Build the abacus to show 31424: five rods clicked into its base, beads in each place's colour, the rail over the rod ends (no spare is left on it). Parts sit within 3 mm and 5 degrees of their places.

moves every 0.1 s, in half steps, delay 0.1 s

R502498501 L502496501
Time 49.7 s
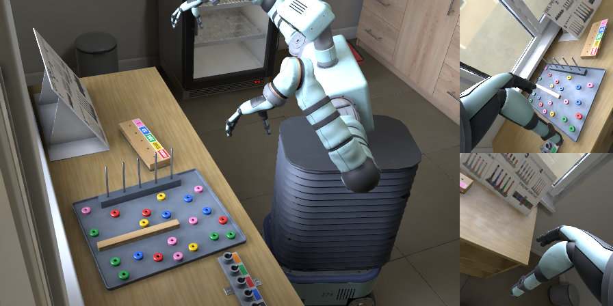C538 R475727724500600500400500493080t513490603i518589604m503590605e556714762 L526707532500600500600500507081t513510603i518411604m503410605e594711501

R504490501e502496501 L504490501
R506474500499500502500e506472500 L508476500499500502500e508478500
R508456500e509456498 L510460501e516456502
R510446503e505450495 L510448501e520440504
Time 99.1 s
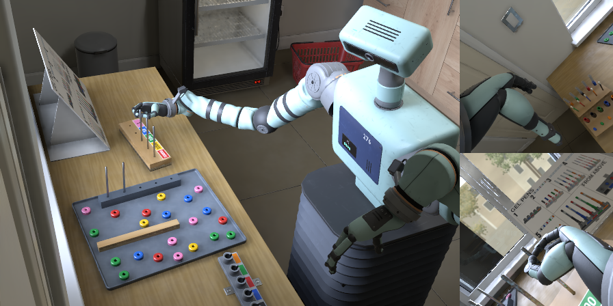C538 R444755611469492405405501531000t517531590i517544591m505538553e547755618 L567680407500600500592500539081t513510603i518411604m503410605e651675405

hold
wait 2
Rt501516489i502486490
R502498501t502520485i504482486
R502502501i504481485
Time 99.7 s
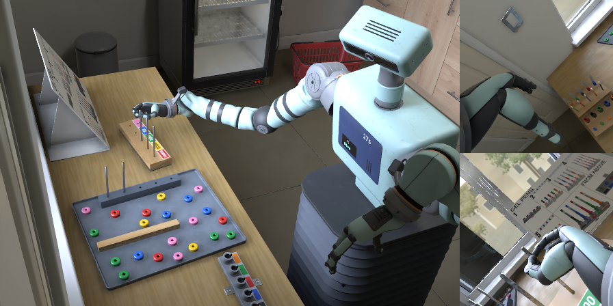C538 R444755611469493405405501531000t517531590i516544591m505538553e547755618 L567680407500600500592500539081t513510603i518411604m503410605e651675405

R502506501t502521485
R502510501
R502516501
R502520501
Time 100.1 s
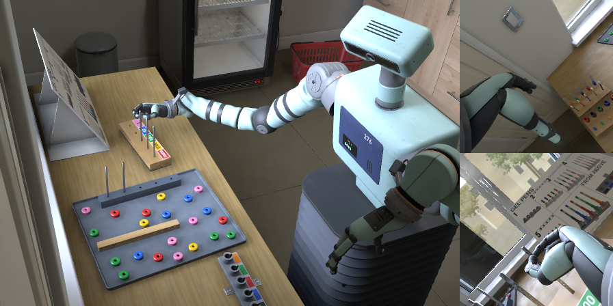C538 R444756611469492405405500531000t517532590i516544592m505538553e547755617 L567680407500600500592500539081t513510603i518411604m503410605e651674405

R500522500i505480483
hold
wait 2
R499516502t499511493i502489492
R499514502t499500500i500499500
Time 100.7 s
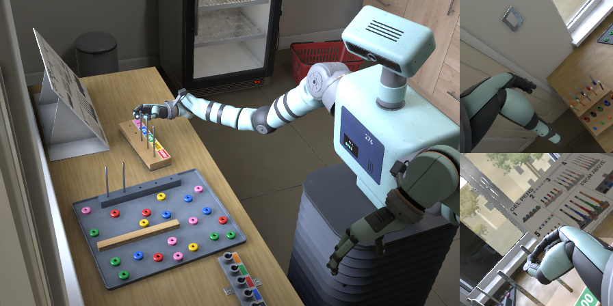C538 R444757611469492405405500532000t519532590i516544592m505538553e546755617 L568681407500600500592500539081t513510603i518411604m503410605e651674406

R500510500t500499500i500501500
R500504500t499498500i499502500
R501494498t499498500i499502500
R504490501t499498500i499503500
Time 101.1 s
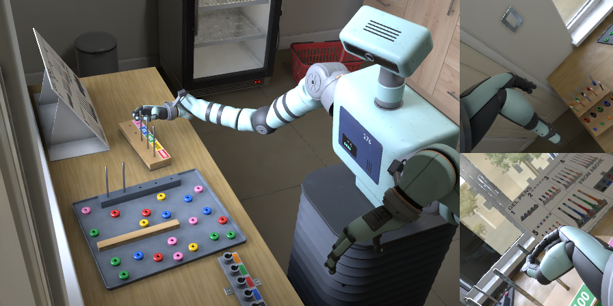C538 R444759611469493405405501531000t520530591i516545592m505538553e547755617 L567680407500600500592500539081t513510603i518411604m503410605e651674406

R509490519t497492500i499510500m500499504
R519490535t496490501
R547486518499506502500t496495500m500500506
R574476488499512502500t498500500m500500505
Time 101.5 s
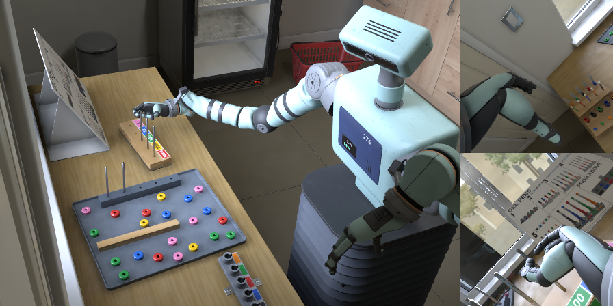C538 R446757615469493405405501531009t517523591i515553592m505537556e548755619 L567680407500600500592500539081t513510603i518411604m503410605e651675405

R580464460498516501500t499502499m500500505
R571456439497518503500
R551452423497518503500m500500502
R530450415495516503500e549520474
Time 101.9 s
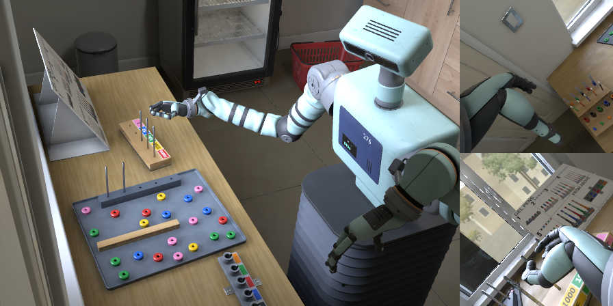C538 R461751608458492410409501542010t515523590i515555592m505537561e570764618 L567680407500600500592500539081t513510603i518411604m503410605e651674406

R511450412495516503500e521518464
R497454408497516503500i500500499e496522434
R487464407497516503500t499500500e480526403
R477480406497518503500e475522391
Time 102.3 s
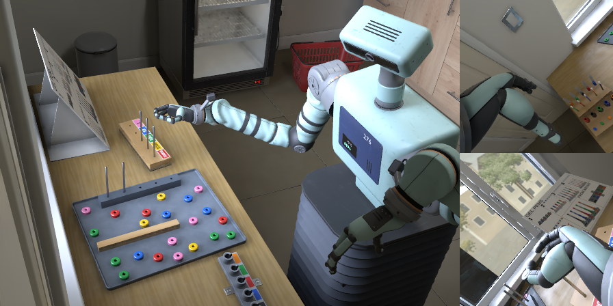C538 R463741589446490416416501554010t515523590i515555592m505537562e576769609 L567680407500600500592500539081t513510603i518411604m503410605e651674406

R466500409499520504500e474514387
R458520415499520502500e475502383
R454538427498520501500e477494406
R455546437498516501500e476492437
